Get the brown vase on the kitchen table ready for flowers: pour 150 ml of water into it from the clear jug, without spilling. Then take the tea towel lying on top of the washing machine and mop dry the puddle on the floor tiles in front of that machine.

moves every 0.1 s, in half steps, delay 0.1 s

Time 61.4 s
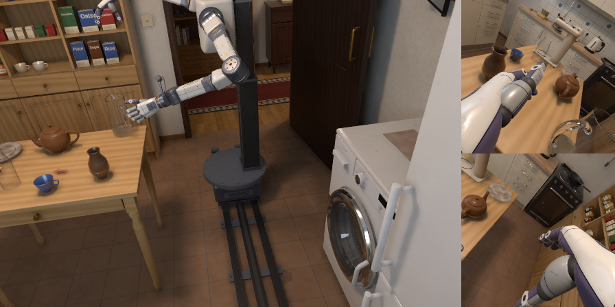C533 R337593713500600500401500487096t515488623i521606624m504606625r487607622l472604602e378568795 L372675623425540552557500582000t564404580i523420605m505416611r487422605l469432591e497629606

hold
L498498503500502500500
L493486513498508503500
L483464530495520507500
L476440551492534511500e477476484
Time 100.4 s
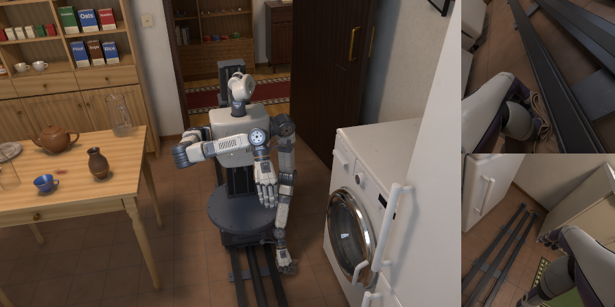C533 R524712496500600500515500401096t515488623i521606624m504606625r487607622l472604602e441687535 L545913560500600499483501599000t515469623i521453625m503454625r487454622l473451609e561801632

L531504478
L529504457
L522504445
L512502445
L507500449
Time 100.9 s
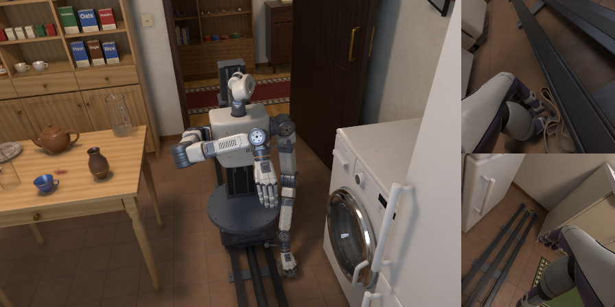C533 R524712496500600500515500401096t515488623i521606624m504606625r487607622l472604602e441687535 L550913553500600500483500599000t515469624i521453625m503455625r487454622l473451609e563800626

L504500463
hold
L502500494
hold
hold
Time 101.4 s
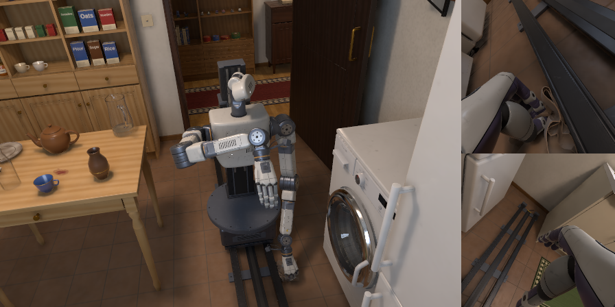C533 R524712496500600500515500401096t515488623i521606624m504606625r487607622l472604602e441687535 L551913547500600500483500599000t515469624i521453625m503454625r487454622l473451609e561800620

hold
L505478493
L509452491
L510432490
L509422491
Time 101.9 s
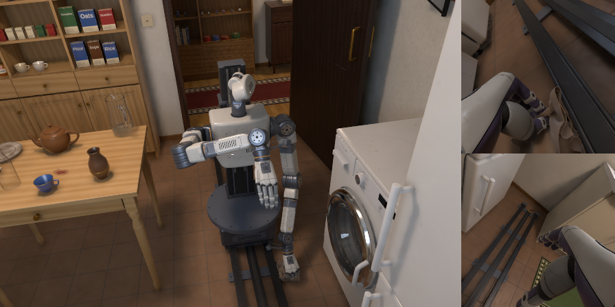C533 R524712495500600500515500401096t515488623i521606624m504606625r487607622l472604602e441687535 L553905546500600500483500599000t515469624i521453625m503454625r487454622l473451609e569800626

L508414489
L508408489e571480524
L509398484
L509392484
L506388482
